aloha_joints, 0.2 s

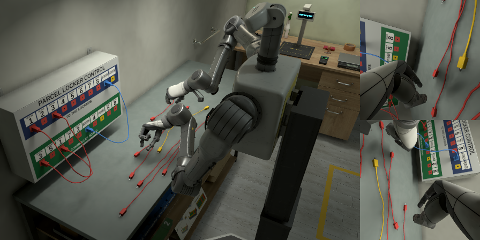R joints 74 71 -118 137 -3 -68 69, 532 -270 189, 36 -46 -81, 78 62 -1, 10, tips 15 32 134, 16 69 135, 7 47 80, -11 43 71. L joints 22 -3 -57 92 -36 -104 28, 526 12 96, 11 62 -77, -98 18 0, 10, tips 16 -32 134, 16 -70 135, 7 -47 80, -11 -44 71. Torso joints 872. Base. Camera -124 987 1028, 36 -75 -56, -89 -46 3
[0.383, -0.044, -0.990, 1.612, -0.633, -1.810, 0.497, 0.10, 0.016, -0.032, 0.134, 0.016, -0.070, 0.135, 0.007, -0.047, 0.080, -0.011, -0.044, 0.071, 1.295, 1.245, -2.053, 2.385, -0.045, -1.187, 1.201, 0.09, 0.015, 0.032, 0.134, 0.016, 0.069, 0.135, 0.007, 0.047, 0.080, -0.011, 0.043, 0.071, 0.872, 0.000, 0.000, 0.000]

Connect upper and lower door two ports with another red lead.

[0.438, -0.069, -1.035, 1.513, -0.586, -1.847, 0.611, 0.09, 0.015, -0.033, 0.134, 0.016, -0.069, 0.135, 0.007, -0.047, 0.080, -0.011, -0.043, 0.071, 1.225, 1.268, -2.054, 2.294, -0.065, -1.207, 1.283, 0.09, 0.016, 0.032, 0.134, 0.017, 0.070, 0.135, 0.007, 0.047, 0.080, -0.011, 0.043, 0.071, 0.873, 0.000, 0.000, 0.000]
